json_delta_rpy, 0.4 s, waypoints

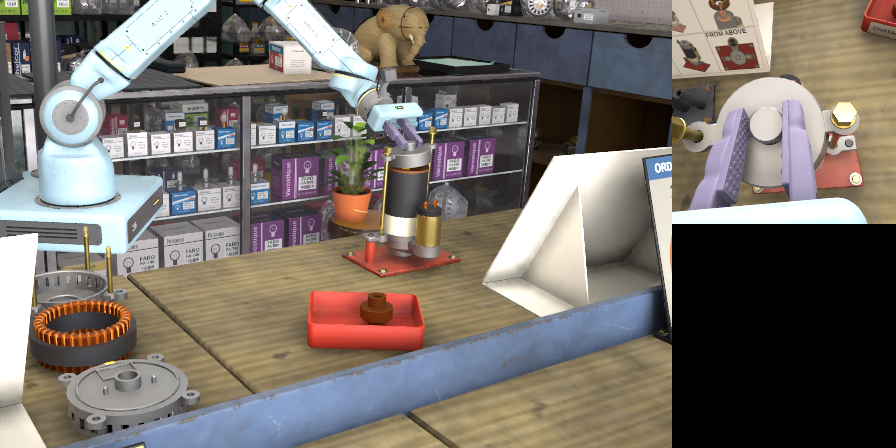R 702 -97 231, 51 -70 -50, -81 -59 0, 25. Base. Camera 615 -1600 527, -2 96 -29, 100 3 3

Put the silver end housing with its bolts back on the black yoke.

{"arm": {"position": {"x": -0.3, "y": 0.7, "z": -7.5}, "rotation": {"roll": 0.1, "pitch": -0.2, "yaw": 0.1}, "grip": 0.30}, "base": {"forward": -0.1, "left": 0.0, "turn_left": 0.0}}
